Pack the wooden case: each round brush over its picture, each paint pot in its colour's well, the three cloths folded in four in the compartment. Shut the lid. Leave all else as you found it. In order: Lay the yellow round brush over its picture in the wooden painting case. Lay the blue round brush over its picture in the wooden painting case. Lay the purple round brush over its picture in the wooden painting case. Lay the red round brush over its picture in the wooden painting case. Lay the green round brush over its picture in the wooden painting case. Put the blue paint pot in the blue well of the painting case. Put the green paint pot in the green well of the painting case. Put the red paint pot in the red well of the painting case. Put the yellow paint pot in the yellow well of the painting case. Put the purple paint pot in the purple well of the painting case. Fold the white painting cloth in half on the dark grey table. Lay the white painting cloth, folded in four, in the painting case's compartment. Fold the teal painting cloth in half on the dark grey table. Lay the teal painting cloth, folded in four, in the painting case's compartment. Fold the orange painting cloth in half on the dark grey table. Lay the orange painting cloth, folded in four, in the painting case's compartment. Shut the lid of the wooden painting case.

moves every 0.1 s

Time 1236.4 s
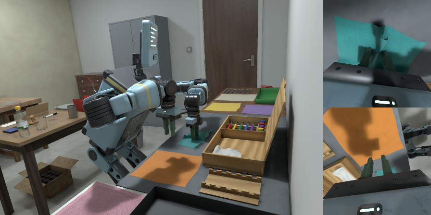C515 R501597489500600501424499565024e439552444 L534627540500600499555500583032e559567614

L500504500501500500497
hold
L500504501500500501497
hold
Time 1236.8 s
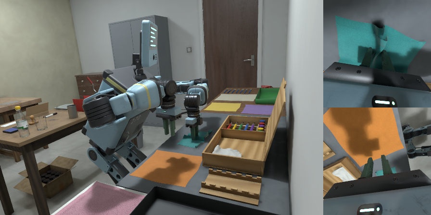C515 R501597489500600501424499565024e439552444 L534627540500600500555500583027e559567614

L500504501500500500497
hold
L500504500500500500497
hold
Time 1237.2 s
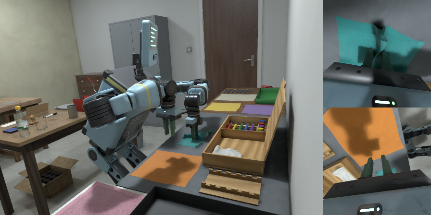C515 R501597489500600501424499565024e439552444 L534627540500600500555501583022e559567614

L500504500501500500497
hold
L500503501500500500497
L500504501
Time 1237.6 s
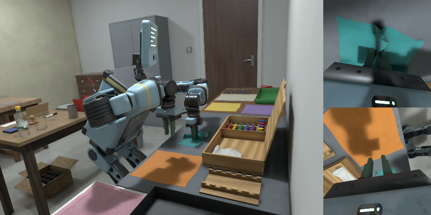C515 R501597489500600501424499565024e439552444 L534627540500600500555500583018e559567614

L500504501500500500497
hold
L500504501501500500497
hold
